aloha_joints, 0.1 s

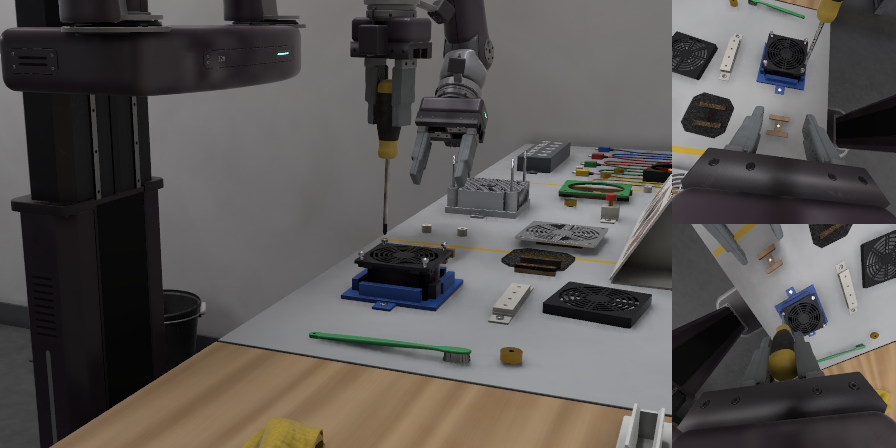R joints -33 5 51 92 0 32 141, 345 -7 1040, -1 0 -100, 95 -32 0, 30. L joints 16 32 52 87 66 45 11, 372 128 943, 1 -67 -74, -100 0 -1, 55. Torso joints 834. Base. Camera 731 -1068 1163, -39 89 -23, 92 40 0
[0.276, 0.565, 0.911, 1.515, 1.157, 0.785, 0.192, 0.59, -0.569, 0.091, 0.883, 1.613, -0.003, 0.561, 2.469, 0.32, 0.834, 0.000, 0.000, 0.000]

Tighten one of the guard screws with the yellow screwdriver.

[0.276, 0.565, 0.912, 1.515, 1.157, 0.785, 0.192, 0.59, -0.569, 0.095, 0.877, 1.616, 0.007, 0.561, 1.963, 0.00, 0.834, 0.000, 0.000, 0.000]
